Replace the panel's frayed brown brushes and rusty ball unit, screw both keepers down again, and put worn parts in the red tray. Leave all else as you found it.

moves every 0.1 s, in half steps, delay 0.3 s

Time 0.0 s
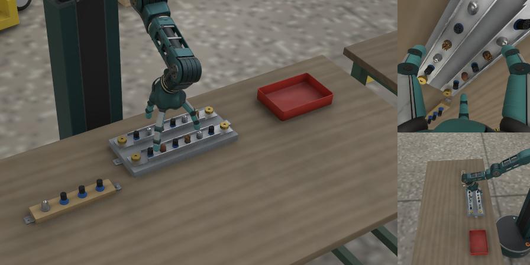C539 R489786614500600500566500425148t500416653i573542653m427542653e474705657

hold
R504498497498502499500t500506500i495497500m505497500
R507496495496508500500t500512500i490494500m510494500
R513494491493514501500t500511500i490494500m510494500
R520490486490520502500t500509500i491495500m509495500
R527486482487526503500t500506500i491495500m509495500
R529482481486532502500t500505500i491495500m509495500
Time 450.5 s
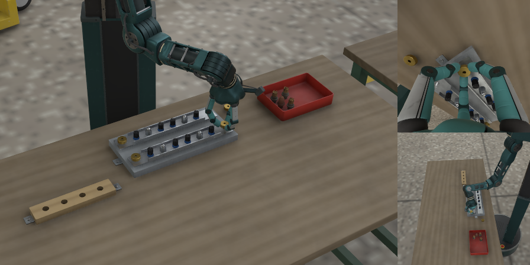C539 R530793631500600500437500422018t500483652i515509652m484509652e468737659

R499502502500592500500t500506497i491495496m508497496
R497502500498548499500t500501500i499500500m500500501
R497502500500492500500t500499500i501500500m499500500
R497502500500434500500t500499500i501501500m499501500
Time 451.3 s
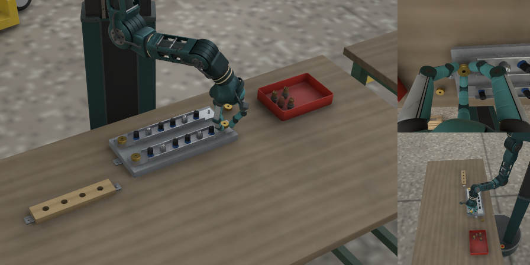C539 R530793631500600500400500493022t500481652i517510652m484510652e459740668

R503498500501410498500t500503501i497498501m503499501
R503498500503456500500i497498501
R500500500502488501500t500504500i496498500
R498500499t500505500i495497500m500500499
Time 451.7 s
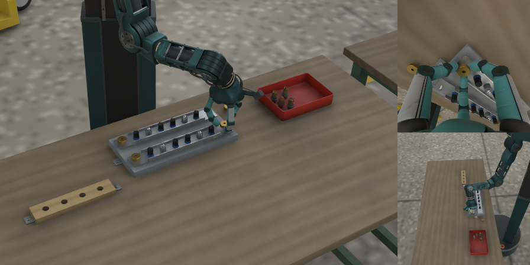C539 R530793631500600499438499422027t500478652i520511652m482511652e468737659

R498502499500524500500t500504498i494496497m506496497
R498502499499570502500t500507496i489494494m511494494
R498500499499602502500t500509495i488493492m514492493
R499500502500614500500t500510495i487493493m514492493
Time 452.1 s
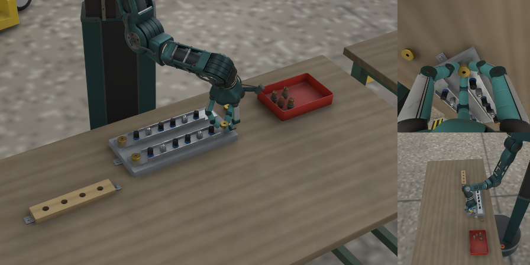C539 R530793631500600501455501411022t500481653i517510653m483510653e471736657

R499500502498616499500t500512494i486492492m515491492
R499498502498616499500i485491492
R500498500498590499500t500506497i492496496m508496496
R502498501498546499500t500500501i500500501m499500500
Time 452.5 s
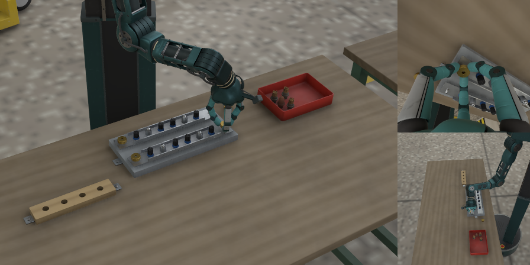C539 R530793631499600501411499454019t500482652i515509652m484509652e463739664

R500498500498488499500t500499500i501500500
R500500500500432500500t500498500i501501500m499501500
R500502500500396500500t500498499i501501499m498501500
R502500501500384500500t500498499i502501499m497502500
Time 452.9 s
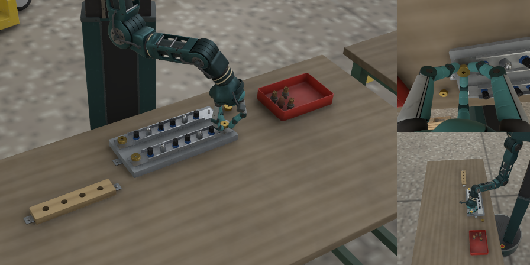C539 R530793631500600501401500514020t500482652i516509652m484509652e458740669

R501498498500384500500m498501500
R501498498501386498500
R501500498501410498500t500503501i497498501m503498501
R500500500500452500500t500503501i497498501
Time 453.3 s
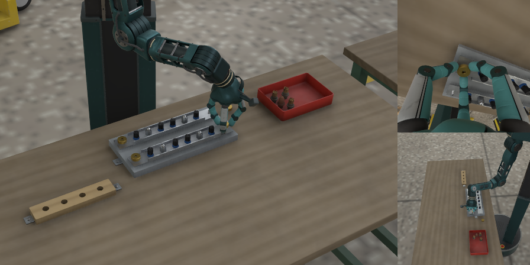C539 R530793631499600500412500453025t500479652i518510652m482510652e463739664

Rt500503501m504498501
Rt500505500i496498500m501500500
R500500500502528501500t500503499i496498498m505497498
R498500499502572501500t500507497i490494495m510494495
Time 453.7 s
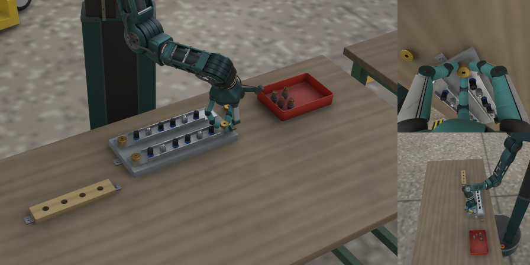C539 R530793631501600500456500410023t500480652i517510653m482510653e471736657

R498500499500604500500t500508495i488493493m513492493
R498500499498614499500t500509495i488493493m513493493
R498500499498616499500t500510495i486492492m514492492
R500498500500616500500t500511495i485491492m515491492
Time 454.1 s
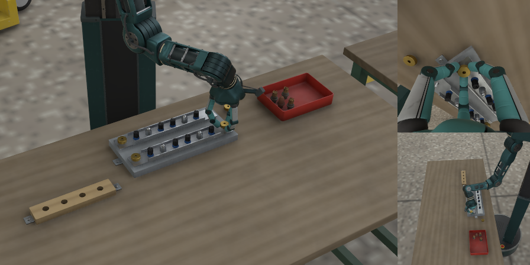C539 R530793631499600501437500423020t500482653i516509653m484509653e468737659

R500498500498590499500t500506497i492496496m508496496
R500498500498546499500t500499500i500500501m500500501
R500498500498490499500i501500500m499501500
R499500502500434500500t500498500i501501500m499501500
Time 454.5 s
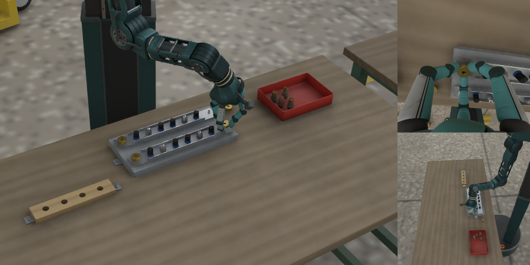C539 R530793631499600501400499494019t500482652i515509652m485509652e459740668

R498500499500398500500t500498500i501501499m498501499
R501500498500384500500t500497500i502501500m497501500
R501500498500384500500t500497500i503502500
R501500498500384500500t500499500m498501500
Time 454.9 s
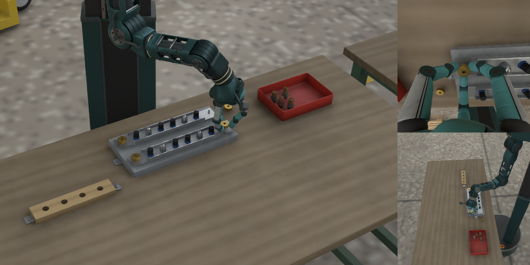C539 R530793631500600500400500494023t500480652i517510653m483510653e459740668

R501498498501410498500t500504500i495497500m505497500
R502498501501456498500i495497500m505497500
R500500500t500504500
R500500500500498500500t500504500i499500499m501500499
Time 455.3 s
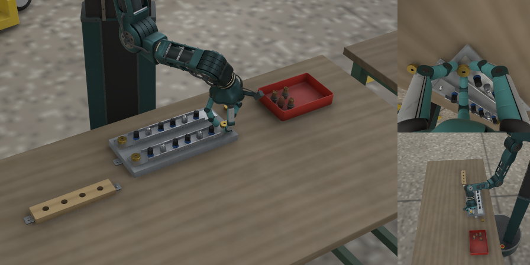C539 R530793631500600500438500422029t500477652i520511653m481511653e468737659

R500500500499524502500t500502499i495497497m505497497
R500502500500570503500t500507497i489493494m512493494
R500500500500604500500t500511494i483490491m518490491
R499500502500614500500t500512494i483490491m518489490
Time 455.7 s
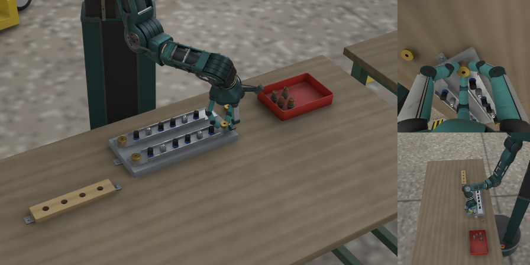C539 R530793631501600500455501411022t500481653i517510653m483510653e471736657

R499500502498614499500
R499500502498616499500
R502498501498590499500t500506497i492495496m509495496
R502498501498544499500t500501500i501500500m500500501
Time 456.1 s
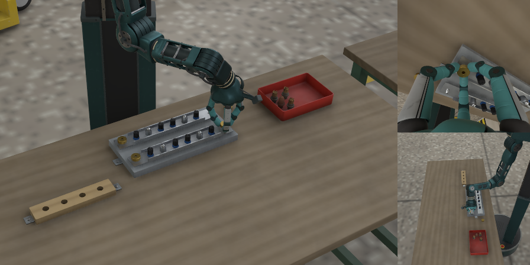C539 R530793631499600500416500446019t500482652i515509652m485509652e463739664

R502500501500486500500t500499500m499501500
R500500500500432500500t500498500i501501500
R500500500500398500500t500498499i501501499m498501499
R500500500500386500500t500498499i502501499m497501499
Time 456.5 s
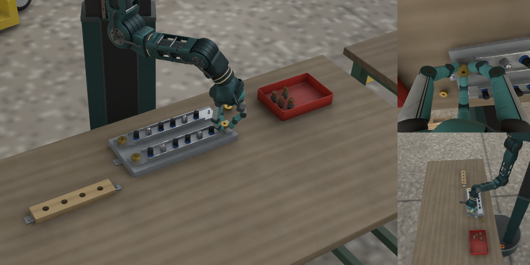C539 R530793631500600500401500514020t500482652i516509652m484509653e457740669

R501500498500384500500t500497500m497502500
R501500498500384500500t500499500i502501500
R501498498503408500500t500503501i497498501m504498500
R500498500503452500500i497498501
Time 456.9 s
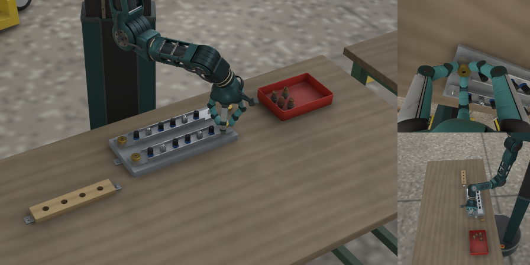C539 R530793631500600500411500454025t500479652i518510652m482510652e463739664

R500500500t500504501
Rt500505500i496497500m500500499
Rt500503499i496497498m505497498
Rt500507496i490494494m511494494
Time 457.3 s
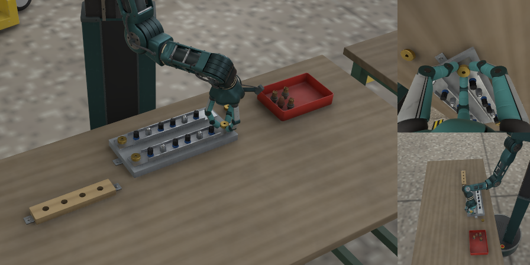C539 R530793631501600500456501410023t500480652i517510653m483510653e471736657

Rt500508495i488493493m513492494
R500500500499524502500
R500500500499568502500
R498500499500602500500
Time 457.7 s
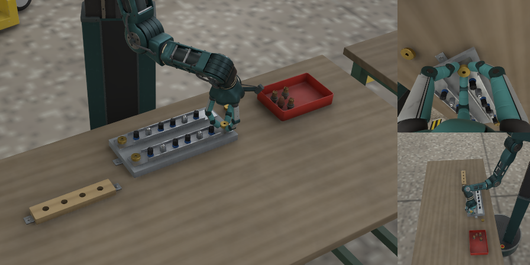C539 R530793631500600500456501410020t500482653i516509653m484509652e471736657

R498500499500614500500t500508497i488493494m512493494
R500500500498616499500t500510496i486493493m514492493
R500500500498616499500t500511495i485492492m515491492
R500498500498590499500t500506497i492496496m508496496
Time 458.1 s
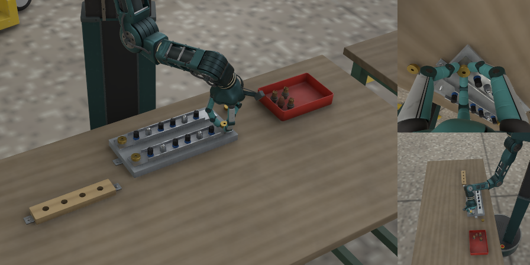C539 R530793631499600500423500436019t500482652i515509652m484509652e466738661

R500498500498546499500t500499500i500500501m500500501
R500500500500490500500i501500500m499501500
R499500502500434500500t500498500i501501500m499501500
R498502499500398500500t500498500i502501499m498501499
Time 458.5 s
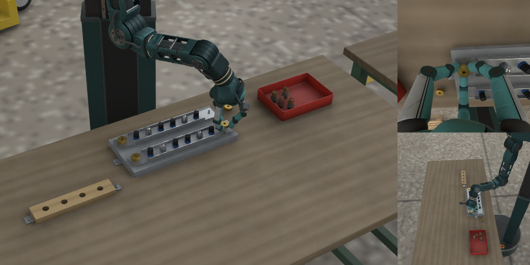C539 R530793631500600500400500508019t500482652i515509652m485509652e458740669

R501500498501384498500t500497500m498501500
R503500500501384498500i502501500m498501500
R501500498500384500500i502501500m498501500
R500498500500410500500t500504500i496498500m504498500
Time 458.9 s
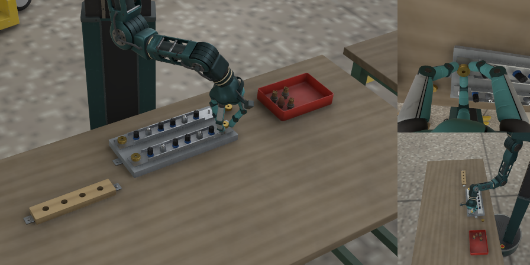C539 R530793631500600500404499473024t500479652i517510653m483510652e460740666

R500498500502456501500m504498500
R500500500502488501500t500504500
Rt500504500i501500500m499500500
R500500500500524500500t500502499i496498498m504497498
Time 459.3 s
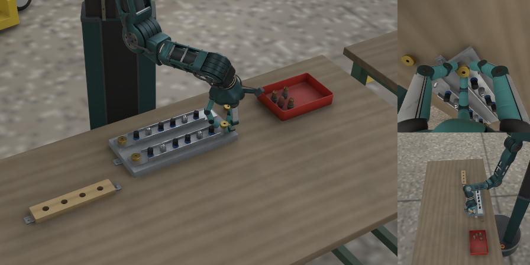C539 R530793631501600500450500413027t500478652i519511652m481511652e470737658

R500500500499570502500t500507497i489494495m511494495
R498500499500604500500t500511494i483490491m517490491
R499500502500614500500t500512494m517490491
R499500502500614500500
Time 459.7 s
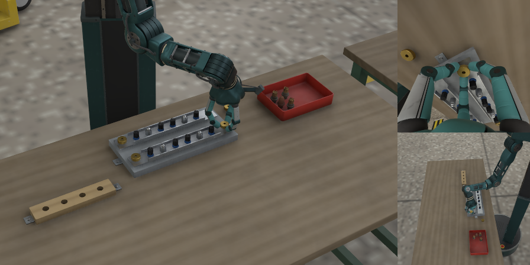C539 R530793631500600500450500413022t500482653i517510653m483510653e470736657

R499500502498616499500
R502498501498590499500t500506497i492495496m508495496
R502498501498546499500t500501500i499500500m500500501
R502500501500490500500t500499500i501500500m499501500
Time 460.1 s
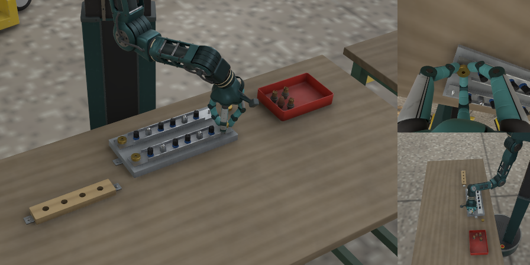C539 R530793631499600501404499473019t500482652i515509652m485509652e461739666

R500500500500434500500t500498500i501501500m499501500
R500502500500398500500t500498499i501501499m498501499
R500500500500384500500t500498499i502501499m498501499
R500500500500384500500t500497500m498501500
